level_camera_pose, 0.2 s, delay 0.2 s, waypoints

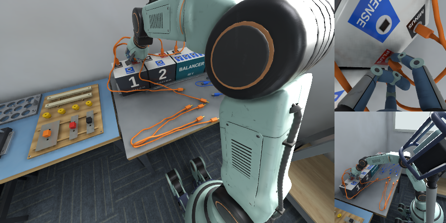R -169 307 568, -41 75 52, -46 -67 58, 26, tips 0 29 102, 15 2 147, -15 12 149. Base. Camera 448, 0 81 59, 100 0 0
R458577392459575552454433558026t500500500i500500500m500500500 B500500500

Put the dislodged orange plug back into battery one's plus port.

R458577392459575552454434559040i509510500m492502499
